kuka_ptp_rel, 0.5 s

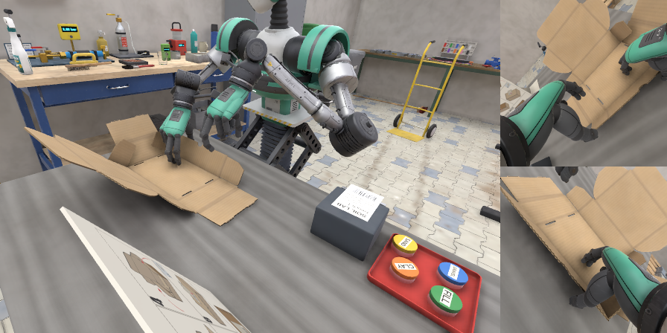R joints 51 20 -53 108 33 -89 35, 474 19 22, -13 -2 -99, 89 43 -12, 75, tips 15 1 124, 23 92 125, 6 91 124, -10 40 66, -21 39 60. L joints 47 45 -26 125 50 -105 39, 458 191 128, -16 2 -99, -98 10 16, 75, tips 15 -2 124, 23 -92 125, 7 -92 126, -10 -40 66, -21 -39 59. Torso joints 237. Base. Camera 871 670 409, -64 -59 -49, -70 71 7

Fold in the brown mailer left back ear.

R: PTP_REL {A1 -0.41, A2 -0.31, A3 -0.50, A4 -1.73, A5 -0.21, A6 1.09, A7 -0.44}
R: GRIP(75.8)
R: SET_index({index_x 0.8, index_y 1.3, index_z -0.1})
R: SET_middle({middle_x 0.6, middle_y 0.8, middle_z 1.0})
L: PTP_REL {A1 2.14, A2 1.97, A3 -0.98, A4 -1.05, A5 2.20, A6 0.14, A7 0.82}
SET_torso({t1 1.4})
